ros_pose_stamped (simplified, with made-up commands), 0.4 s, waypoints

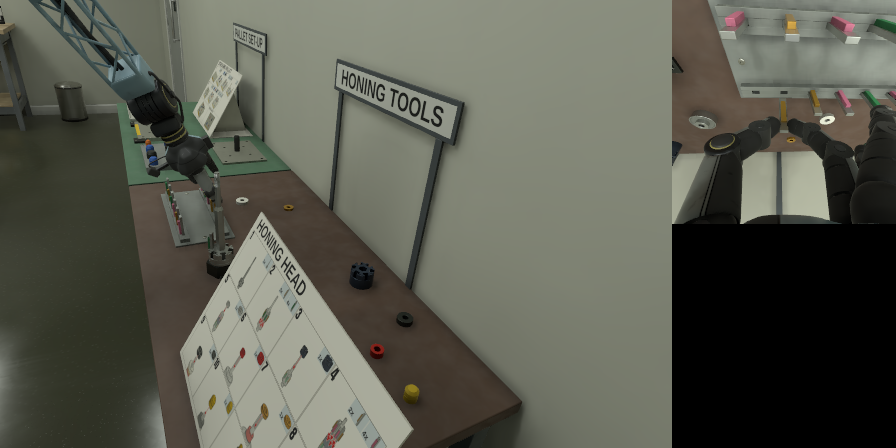R 775 -60 98, 39 -23 -89, 60 80 6, 7, tips 0 -16 175, 30 115 165, 0 13 177, -30 114 166. Camera 15 -759 580, 80 36 -48, 45 -89 9
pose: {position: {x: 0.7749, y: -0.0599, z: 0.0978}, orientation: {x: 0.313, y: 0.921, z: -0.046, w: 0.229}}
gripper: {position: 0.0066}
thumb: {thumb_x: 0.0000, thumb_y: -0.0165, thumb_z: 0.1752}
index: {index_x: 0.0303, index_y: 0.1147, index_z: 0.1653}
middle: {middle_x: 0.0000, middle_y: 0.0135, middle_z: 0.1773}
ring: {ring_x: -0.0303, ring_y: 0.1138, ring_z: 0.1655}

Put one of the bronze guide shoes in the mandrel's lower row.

pose: {position: {x: 0.7595, y: -0.0952, z: 0.1137}, orientation: {x: 0.522, y: 0.831, z: -0.073, w: 0.177}}
gripper: {position: 0.0000}
thumb: {thumb_x: 0.0000, thumb_y: -0.0070, thumb_z: 0.1717}
index: {index_x: 0.0303, index_y: 0.1046, index_z: 0.1722}
middle: {middle_x: 0.0000, middle_y: -0.0017, middle_z: 0.1712}
ring: {ring_x: -0.0303, ring_y: 0.1009, ring_z: 0.1738}
